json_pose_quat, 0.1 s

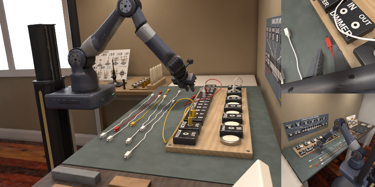R 588 161 880, 19 70 -69, 96 -27 -1, 21. Base. Camera 815 -1194 1187, -34 91 -22, 94 33 -7
{"arm": {"position": [0.588, 0.161, 0.880], "rotation": [0.243, -0.733, -0.553, -0.313], "gripper": 0.021}, "base": [0.000, 0.000, 0.000]}

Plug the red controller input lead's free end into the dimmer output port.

{"arm": {"position": [0.589, 0.163, 0.873], "rotation": [0.242, -0.732, -0.554, -0.313]}}
